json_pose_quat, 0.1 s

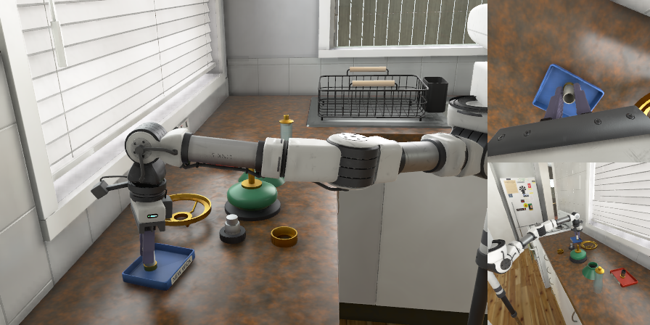R 902 280 38, 11 5 -99, 50 -87 1, 20. Base. Camera 573 1006 513, 16 -92 -36, -99 -16 -4
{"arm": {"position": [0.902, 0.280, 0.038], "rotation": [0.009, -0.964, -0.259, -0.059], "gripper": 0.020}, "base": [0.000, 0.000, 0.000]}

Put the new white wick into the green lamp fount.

{"arm": {"position": [0.902, 0.278, 0.056], "gripper": 0.009}}
